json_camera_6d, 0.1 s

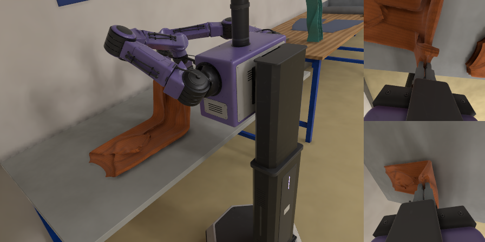R -122 -223 1475, -17 96 23, 70 -4 71, 7. L 16 -164 1334, 16 84 52, 70 -47 53, 8. Base. Camera 1557, -13 -86 -50
{"right": {"position": [-0.122, -0.223, 1.475], "rotation": [-0.692, -0.284, 0.664, 0.701, -0.044, 0.712], "gripper": 0.007}, "left": {"position": [0.016, -0.164, 1.334], "rotation": [-0.690, -0.283, 0.666, 0.705, -0.472, 0.530], "gripper": 0.008}, "base": [0.000, 0.000, 0.000]}

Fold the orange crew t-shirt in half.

{"right": {"position": [-0.145, -0.233, 1.450], "rotation": [-0.692, -0.285, 0.664, 0.689, 0.015, 0.725], "gripper": 0.006}, "left": {"position": [-0.005, -0.173, 1.309], "rotation": [-0.690, -0.282, 0.666, 0.698, -0.502, 0.510], "gripper": 0.006}, "base": [0.000, 0.000, 0.000]}
